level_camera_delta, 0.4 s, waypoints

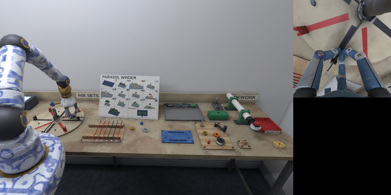R -509 636 894, -2 100 -2, 3 2 100, 0, tips 0 -11 146, 5 3 146, -6 3 146. Base. Camera 681, 0 49 87, 100 1 0

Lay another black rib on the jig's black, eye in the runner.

R500505500500500500509t500516491i480488484m518489486 B500500500
